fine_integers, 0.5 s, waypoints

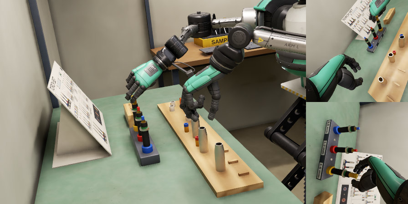R 646 -86 139, 51 -49 -71, 69 72 0, 22, tips 15 28 124, 24 65 125, 7 66 126, -10 40 66, -21 40 59. L 522 287 179, 0 0 -100, -87 50 1, 23, tips 15 -27 124, 24 -66 126, 7 -65 126, -10 -40 66, -21 -39 59. Base. Camera 774 1106 519, -15 -93 -32, -97 20 -12
64557,-8645,13859,8877,22242,-3684,2218,1476,2822,12419,2367,6520,12540,653,6559,12562,-1014,4020,6586,-2121,3957,5906,52226,28734,17923,15730,-27170,-76,2334,1495,-2737,12433,2406,-6593,12571,665,-6548,12556,-1008,-4030,6608,-2115,-3887,5930,0,0,0

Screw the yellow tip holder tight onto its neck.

64639,-8530,13415,8787,22209,-3584,1640,1526,3171,12368,2367,6126,12531,651,6062,12555,-1020,4011,6588,-2159,3969,5825,52215,28721,17953,15733,-27174,-74,2323,1495,-2740,12437,2408,-6589,12573,667,-6543,12559,-1013,-4037,6627,-2129,-3965,5847,-1,-1,0
